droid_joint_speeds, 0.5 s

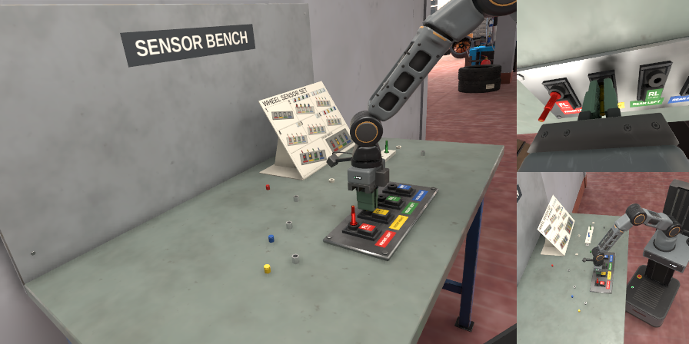R joints 38 51 91 0 38 26, 454 -306 44, 0 0 -100, -90 -43 0, 8. Torso joints 545. Base. Camera 962 292 435, -34 -87 -34, -90 41 -13

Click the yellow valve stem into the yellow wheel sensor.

[0.00, 0.00, 0.01, 0.00, -0.01, 0.00, 0.81, 0.001, 0.000, 0.000, 0.000]
